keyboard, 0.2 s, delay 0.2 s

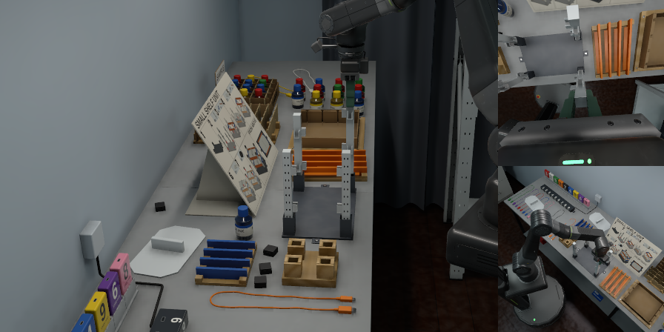R 230 666 1812, 0 100 0, 16 0 99, 20. Base. Camera 936, -2 42 91, 100 5 0

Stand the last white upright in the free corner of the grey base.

> f15 w1 x20
